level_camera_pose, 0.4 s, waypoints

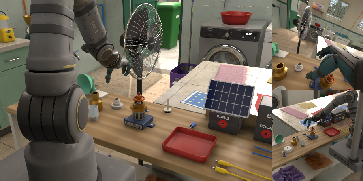R -77 319 897, -20 88 42, 72 -15 68, 64, tips 13 1 104, 18 77 106, 3 78 106. Base. Camera 494, -1 39 92, 100 2 0
R481580474480588542572485568064t500500500i500500500m500500500 B500500500

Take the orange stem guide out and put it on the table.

R494584462497578563599495510064t500499500i500501500m500499500
